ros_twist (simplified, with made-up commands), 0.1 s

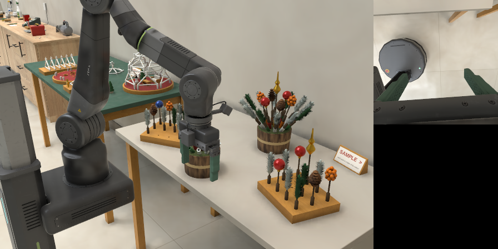R 212 -425 265, 0 0 -100, 0 -100 0, 110. Base. Camera -331 -1114 756, 55 74 -39, 80 -60 -3

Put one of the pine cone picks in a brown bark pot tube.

twist: {linear: {x: 0.000, y: 0.000, z: 0.000}, angular: {x: 0.00, y: 0.00, z: 0.00}}
gripper: {position: 0.110}
cmd_vel: {linear: {x: 0.062, y: -0.081}, angular: {z: -0.12}}
